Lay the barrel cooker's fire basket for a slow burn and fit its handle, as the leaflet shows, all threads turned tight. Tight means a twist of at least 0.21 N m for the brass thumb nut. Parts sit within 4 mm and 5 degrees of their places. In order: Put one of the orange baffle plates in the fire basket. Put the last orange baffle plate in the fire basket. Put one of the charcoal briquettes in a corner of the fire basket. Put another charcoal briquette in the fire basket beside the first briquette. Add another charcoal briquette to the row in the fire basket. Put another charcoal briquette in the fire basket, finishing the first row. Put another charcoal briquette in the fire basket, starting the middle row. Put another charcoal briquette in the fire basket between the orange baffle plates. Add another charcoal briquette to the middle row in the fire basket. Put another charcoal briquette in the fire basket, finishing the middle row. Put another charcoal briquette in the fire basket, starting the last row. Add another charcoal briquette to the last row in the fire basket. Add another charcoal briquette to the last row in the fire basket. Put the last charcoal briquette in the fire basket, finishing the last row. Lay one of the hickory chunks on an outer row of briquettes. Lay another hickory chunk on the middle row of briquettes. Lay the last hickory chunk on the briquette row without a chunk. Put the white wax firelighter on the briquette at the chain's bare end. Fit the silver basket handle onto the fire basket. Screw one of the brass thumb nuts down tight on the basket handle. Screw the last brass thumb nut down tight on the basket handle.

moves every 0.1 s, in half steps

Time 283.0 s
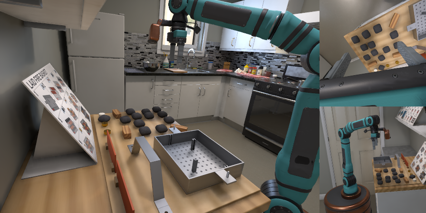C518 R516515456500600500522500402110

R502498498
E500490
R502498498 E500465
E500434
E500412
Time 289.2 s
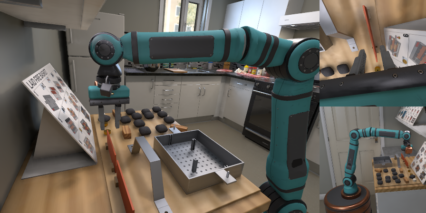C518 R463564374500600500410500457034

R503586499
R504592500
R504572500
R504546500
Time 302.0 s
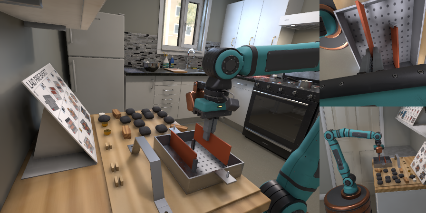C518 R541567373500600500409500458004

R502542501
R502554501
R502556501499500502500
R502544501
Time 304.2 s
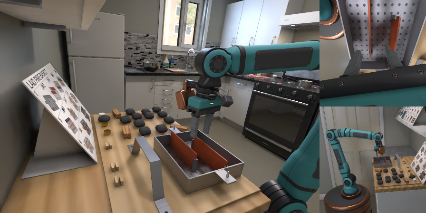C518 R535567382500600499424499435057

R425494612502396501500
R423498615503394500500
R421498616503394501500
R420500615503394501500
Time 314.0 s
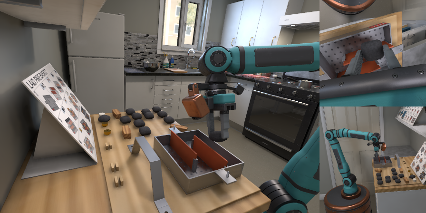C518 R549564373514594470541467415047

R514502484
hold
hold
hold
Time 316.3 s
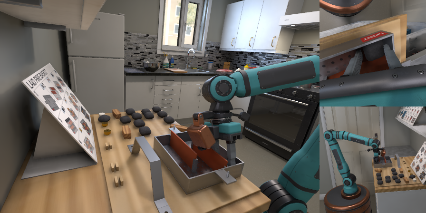C518 R555583364515594468540465415050

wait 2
R498470510
R490440522
R475406539502500501500
R454394556504500502507
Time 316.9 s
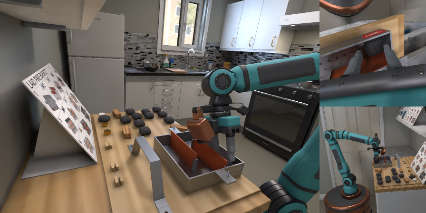C518 R553577366515594468540465415050

R418416577511502505500
R385448594516502508500
R358478606520504509500
R347494613524504511500
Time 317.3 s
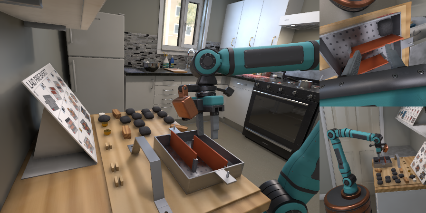C518 R539566378512596474540471413057

R342500615524504511500
R340500617526504511500
R339500617526504511500
R341504616526504511500
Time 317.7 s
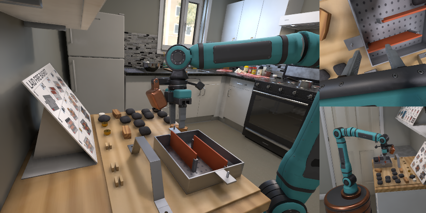C518 R518566393507598483539482410057

R345516614526504511500
R354534606524502510500
R386558583520502508500
R423574555
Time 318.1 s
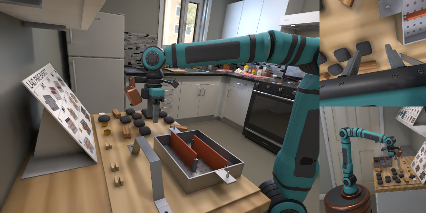C518 R493570411502600496538496407057

R462564530
R484540513505500504500
hold
hold
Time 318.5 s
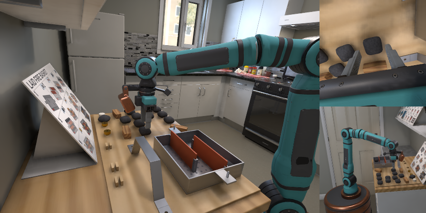C518 R488578415500600500537500407057

hold
hold
hold
hold
R503520497
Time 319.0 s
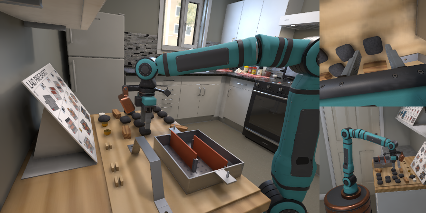C518 R488578415500600500538500407057

R503540497500500500497
R503544497
R503532497
R503514499
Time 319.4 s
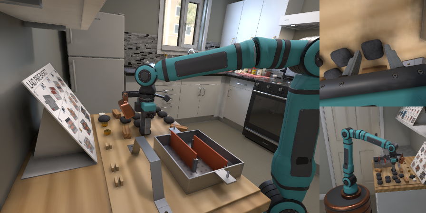C518 R488584415500600500538500407054

hold
hold
R503500499500500500497
hold
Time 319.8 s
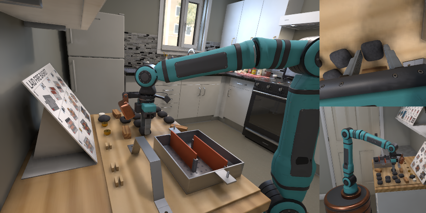C518 R488585415500600500538500407051

R501498498500500500497
hold
R501496498500500500497
hold
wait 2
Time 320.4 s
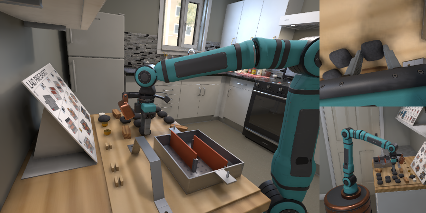C518 R488585415500600500538500407047

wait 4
R503466499
R505434498
R515390491498500499500
R533366481496500499500
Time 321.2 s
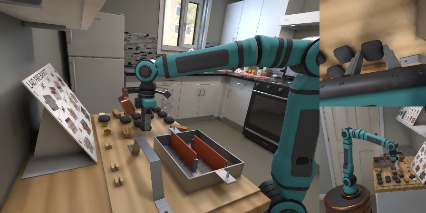C518 R489578414500600500538500407047

R571382458491498496500
R612416437487496495500
R643454418481496492500
R659480408480496492500
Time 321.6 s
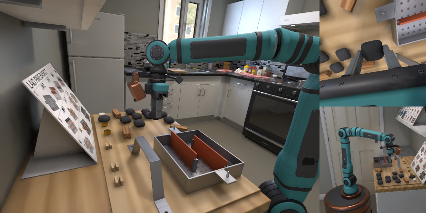C518 R501563407502600494539494408047

R667494403478496491500
R668500402478496491500
R669502401478496491500
R664502404479496489500
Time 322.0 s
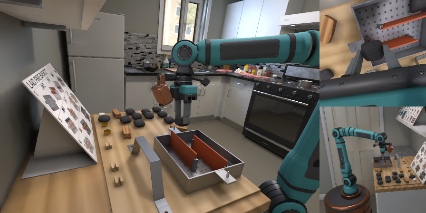C518 R526563393507598484540483410047

R647506416481496489500
R618508433484496491500
R577508456489498495500
hold
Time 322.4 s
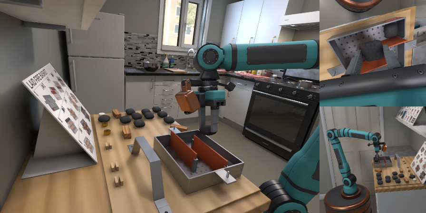C518 R545564381511596476541473413047

hold
R508500497
R504500500498500499500
hold
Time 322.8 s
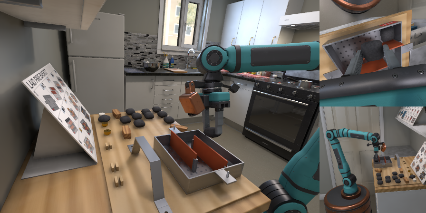C518 R547564380512596475541472413047

R503502499
R504518495
R508540488
R512564484
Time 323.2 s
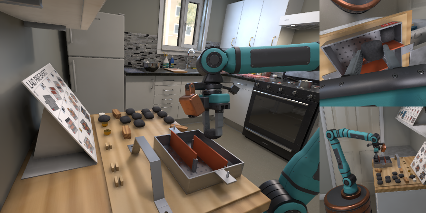C518 R547565380512596474541472413047

R515582478
R513584477
R512576479
R509554485
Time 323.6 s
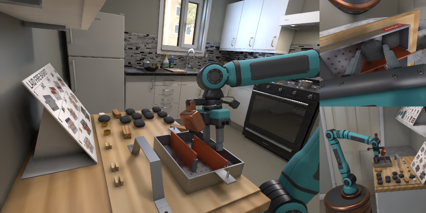C518 R549579376512596474541472413047

R506534492
R504516495
R503506499498500499503
hold
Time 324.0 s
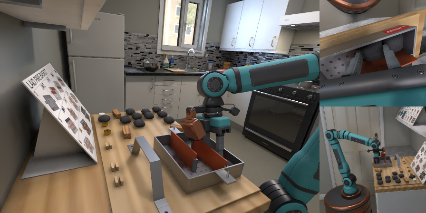C518 R550583375512596474541471413047

hold
hold
hold
hold
R499474506
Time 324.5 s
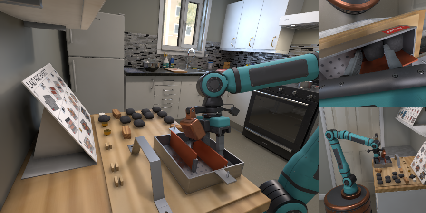C518 R550583375513596474541471413050

R494446517
R484414539504500502500
R472400564505500503500
R456418599511502505500
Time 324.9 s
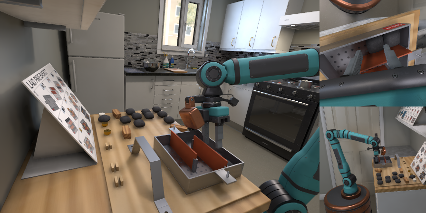C518 R548574379512596475541472413050

R443448628515502507507
R433478650518502508500
R428494661520502509500
R426502666522500510500
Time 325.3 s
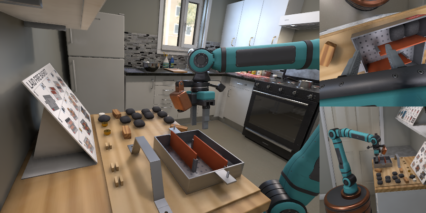C518 R538567399508598481541480411057

R427504667523500508500
R426504669522500510500
R427508667523502508500
R429524663520502509500
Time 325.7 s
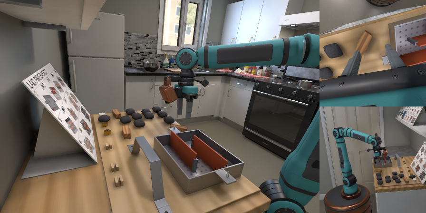C518 R527568424504600491541491409057

R431540653518500508500
R443556630513500506500
R455560602509500504500
R474546565
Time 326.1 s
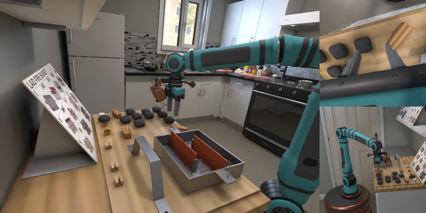C518 R517575445501600498540498409057

hold
R496510514
hold
hold
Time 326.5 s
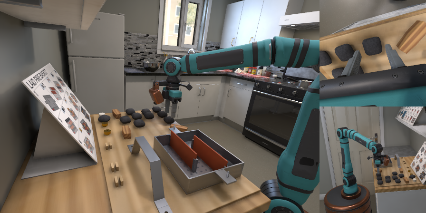C518 R516578449500600499540499409057

hold
R501522498
R499540497502500501497
R499544497
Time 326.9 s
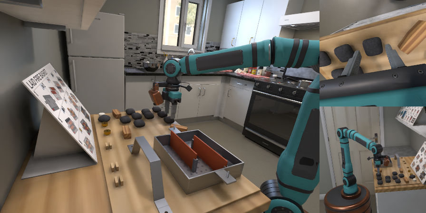C518 R515580449500600500540500409057

R501532498
R501516498
hold
hold
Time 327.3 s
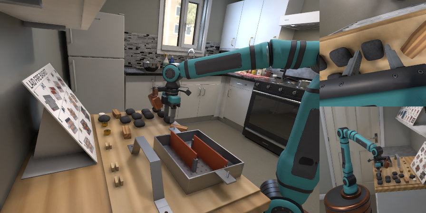C518 R515585449500600500540500409054

R503498499500500500497
R503498499500500500496
R503498499500500500497
hold
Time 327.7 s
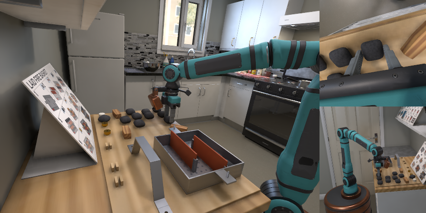C518 R515585449500600500540500409048

R503498499500500500497
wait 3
R502470496
R502440496
R507398490
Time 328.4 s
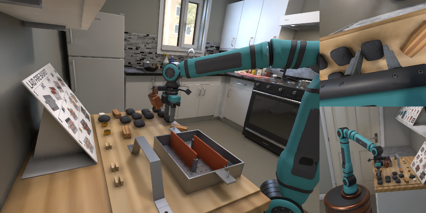C518 R515583449500600500540500409047

R513372475498500499500
R531380439493498497500
R550408397485498494500
R564448364482498492500
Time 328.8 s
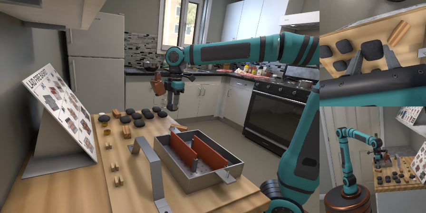C518 R518566442501600498541497409047

R574474345478498490500
R578492338478498490500
R580498334476498489500
R580502334476500489500
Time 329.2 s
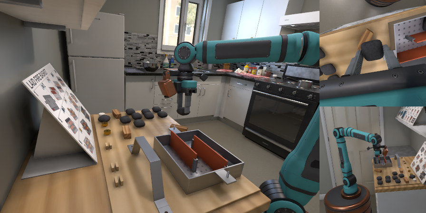C518 R529563419506599488541486410047

R579502338476500489500
R570506358478500490500
R556508387482498492500
R536508426
